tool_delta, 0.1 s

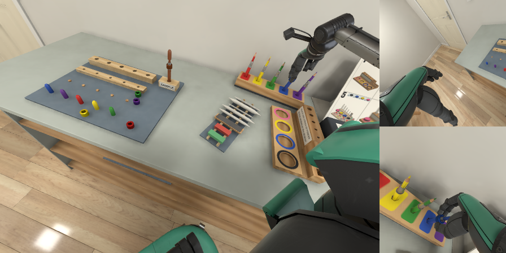R 470 290 556, 12 99 -8, 47 1 88, 19, tips 18 30 125, 24 62 125, 6 67 126, -10 42 56, -22 42 51. L -450 -86 94, 0 100 0, 76 0 -65, 96, tips 15 12 123, 21 -106 124, 4 -106 125, -13 -107 122, -28 -104 102. Base. Head -32 39. Camera 1204, 9 76 64, 99 -12 0

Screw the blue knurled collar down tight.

R500500500494500459505t499497500i500502500m500502500r500500500l500500500 L500499500 B500500500 E500500
